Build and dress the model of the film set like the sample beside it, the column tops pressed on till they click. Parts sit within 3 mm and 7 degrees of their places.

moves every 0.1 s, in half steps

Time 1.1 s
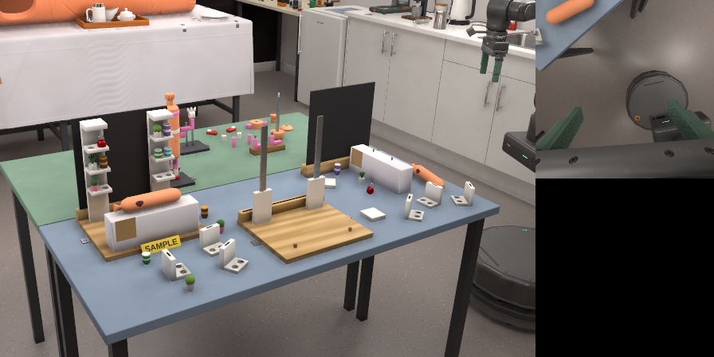C523 R694626781500600500498500600110e770553830

R502500501
B500501499
B501505498
B501511496
B502516493
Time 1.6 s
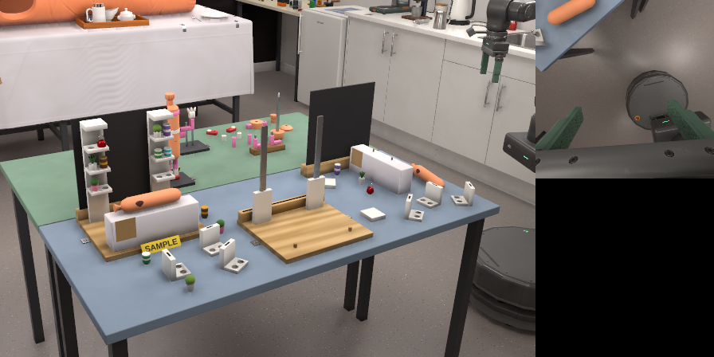C523 R693627779500600500499500600110e771553829

B503521491
R500498500 B503527489
B504532487
B505536484
B506540483
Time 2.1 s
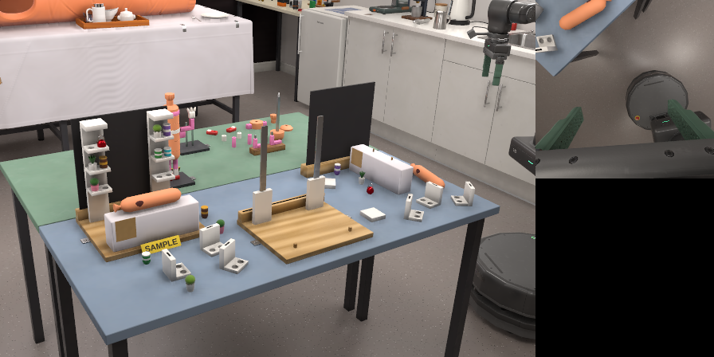C523 R691626768500600500504500600110e770553815

B506545481
B506549479
B507553477
B508557476
B508560474
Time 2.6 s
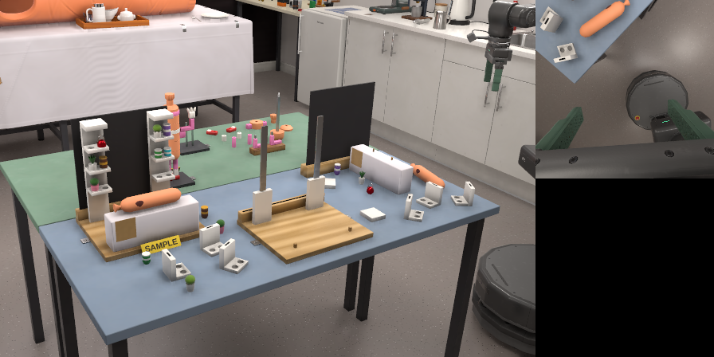C523 R685626749500600500512500599110e768553790

B509563473
B509565472
B510568471
B510570470
B510572469
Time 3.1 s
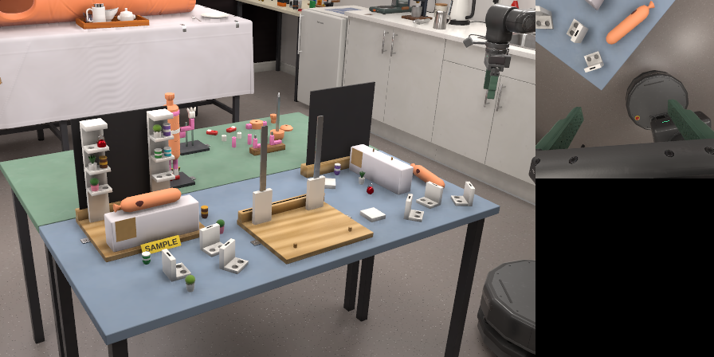C523 R675626725500600500523500597110e763553758

B510573469
B511574469
B511575468
B511575468
B511574468
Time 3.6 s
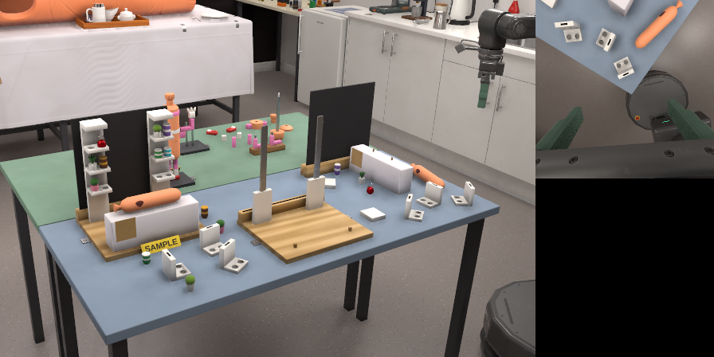C523 R662626700500600500534500594110e752553722

B511573468
R501500503 B511573469
B510572470
B510570470
B509567471
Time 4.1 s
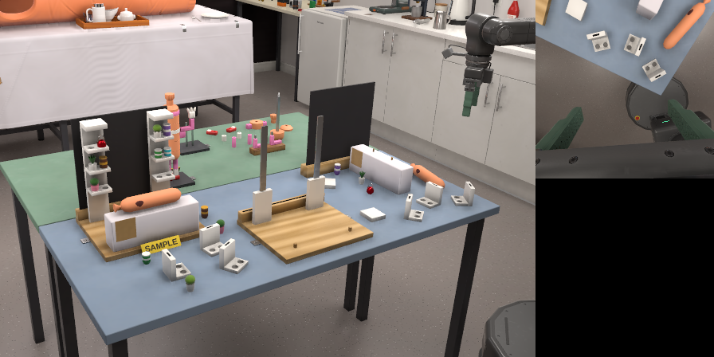C523 R646626678500600500545500590110e738553689

B509565472
B509562473
B509559474
B508556476
B507553478
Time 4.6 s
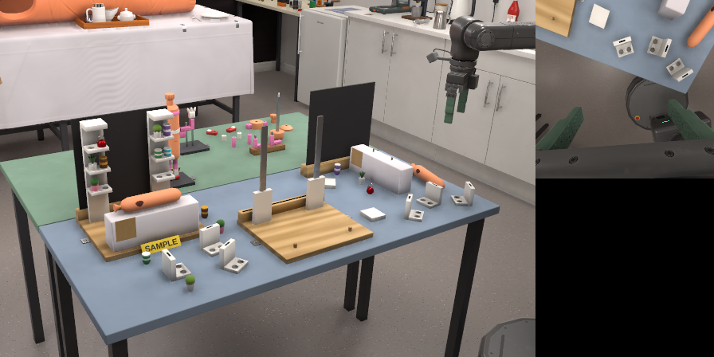C523 R630627661500600500553500585110e723553663

B506549480
B506544481
B505539483
B504535485
B504530487
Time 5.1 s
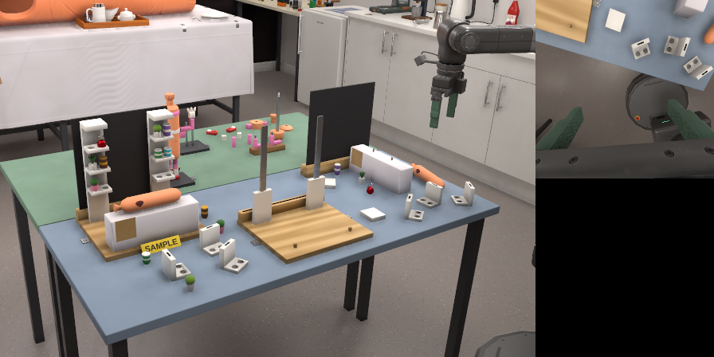C523 R620627651500600500558500581110e712553645

B503525489
B503520491
B502515494
B501510496
B500505498
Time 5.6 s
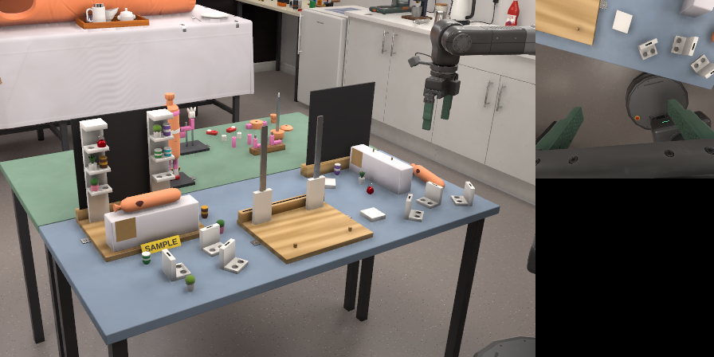C523 R615627647500600500560500580110e706553638

B502505496
B506510491
B512520483
B517529476
B522538469
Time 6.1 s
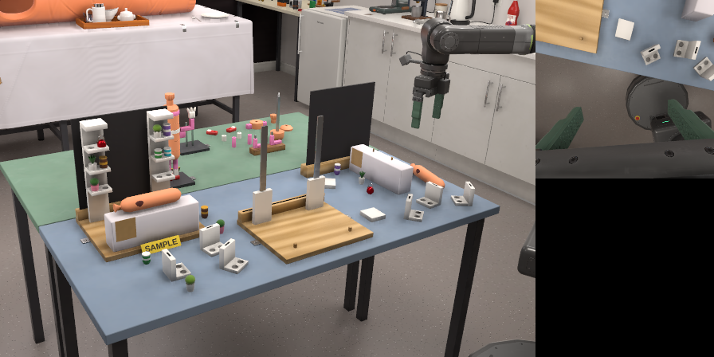C523 R607626648500600500565500576110e699553635

B526544462
B530549457
B532553454
B534556451
B536558449
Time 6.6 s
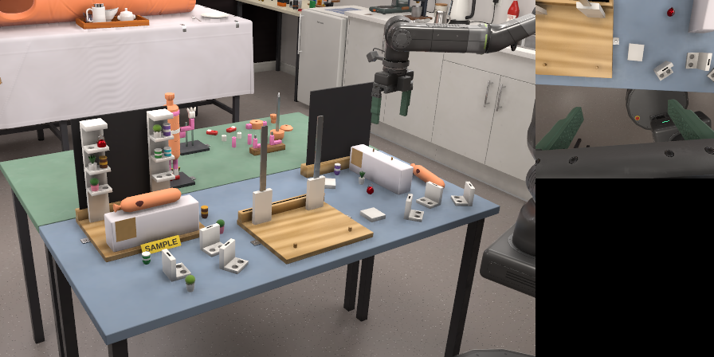C523 R582626655500600500577500564110e672553626

B536558449
B535557451
B533555453
B531551456
B527545461
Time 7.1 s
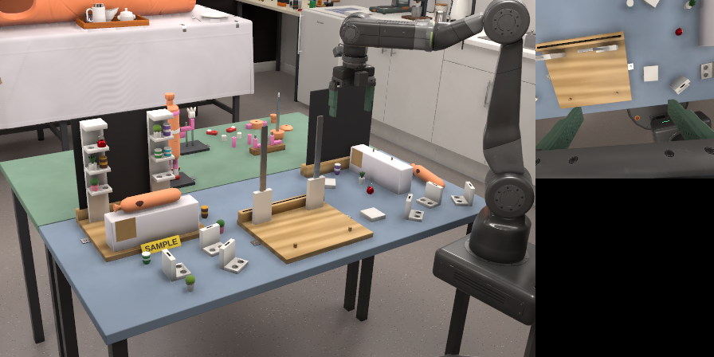C523 R558627666500600500587500549110e641553622

B523538467
B518531473
B513523480
B508514488
B503506495
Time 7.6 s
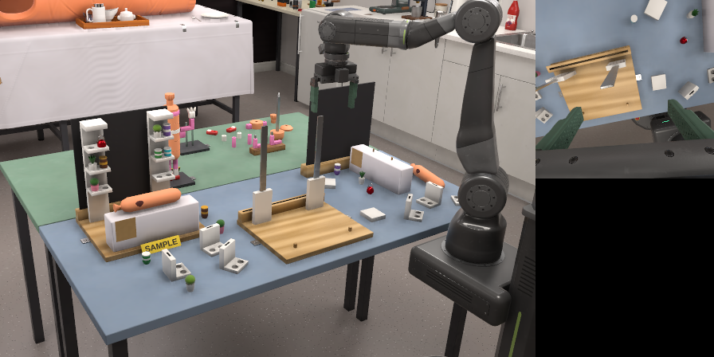C523 R548627673500600500590500543110e625553623

hold
hold
hold
hold
hold
R504498502
